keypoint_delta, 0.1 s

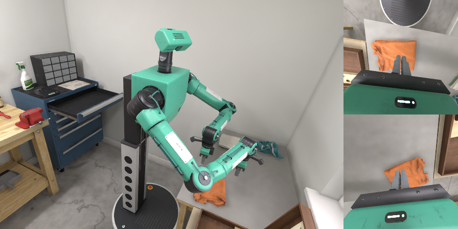R 462 760 775, 0 100 0, -40 0 -92, 3. L 274 761 856, 0 100 0, 40 0 91, 4. Base. Camera 1740, 5 47 88, 99 -10 0

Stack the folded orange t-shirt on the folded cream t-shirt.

R493507519512500531488500469 L502510511512499531489499471 B500500500
